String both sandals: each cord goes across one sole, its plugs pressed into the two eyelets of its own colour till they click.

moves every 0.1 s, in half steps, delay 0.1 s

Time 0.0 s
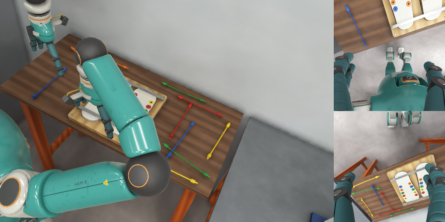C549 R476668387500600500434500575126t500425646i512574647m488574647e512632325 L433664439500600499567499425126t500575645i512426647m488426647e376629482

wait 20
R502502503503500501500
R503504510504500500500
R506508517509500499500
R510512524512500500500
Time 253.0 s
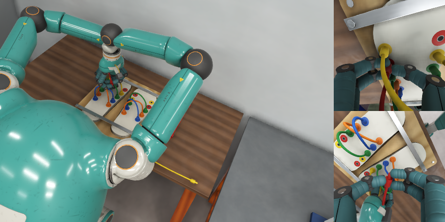C549 R480702453499600503413500450006t500486630i512510630m488508631e545635415 L472732479484598488573504432000t500511628i512493630m488495630e407667491

Lt500495498m500503497
Lt500499500i500500499m500498499
Lt500504501i500495500m500492500
L499508498t500505502i500493501m500491501
Lt500506502i500493501m500491501
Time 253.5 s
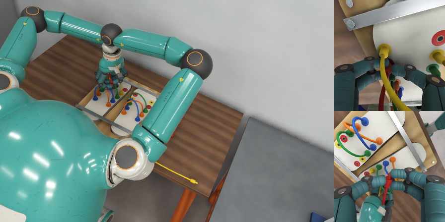C549 R480702453499600503413500450006t500486630i512510630m488508631e545635415 L473732479484598488573504432002t500511628i512491630m488492630e408667491

Lt500503501i500494501m500494501
L500502500t500501500m500498500
hold
L500498500502500499500m500501500
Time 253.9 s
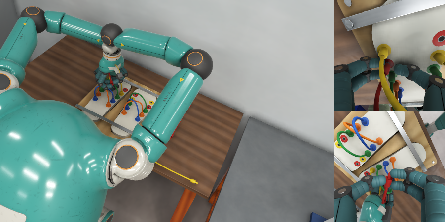C549 R480702453499600503413500450006t500486630i512510630m488508631e545635415 L473733479484598488573504432014t500516630i512485630m488484631e408667491

L499492503504500495500i500498501
L499480503511500487500i500500501
L499468503518500475500i500502500
L499470503518500475500e456476496
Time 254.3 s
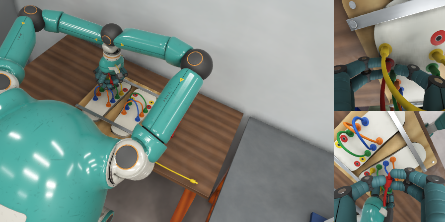C549 R480702454499600503413500450006t500486630i512510630m488508631e545635415 L473731479489599492573503432015t500516629i512483631m488485631e405666491

L500484500e477484497
hold
hold
hold
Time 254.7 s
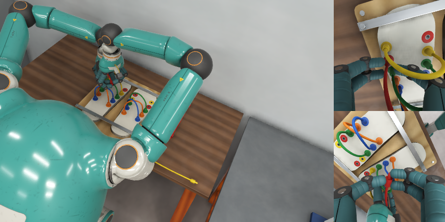C549 R480702454499600503413500450006t500486630i512509630m488508631e545635415 L473726479500600500573500432014t500516629i512485631m488485631e399662490

hold
L498500504509500507500t500495500i500505500m500505500
L496500505515500514500
L497498502512500512500i500505500m500505500
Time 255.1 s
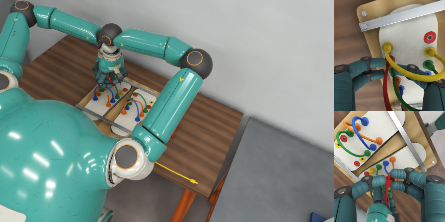C549 R480702454499600503413500450006t500486630i512509630m488508631e545635415 L472727480496600504573506432009t500514630i512487631m488487631e400662490

L500500500t500496500i500505500m500505500
Li500505500m500505500
L500502500t500496500i500505500m500505500
L500508500t500496500i500505500m500505500
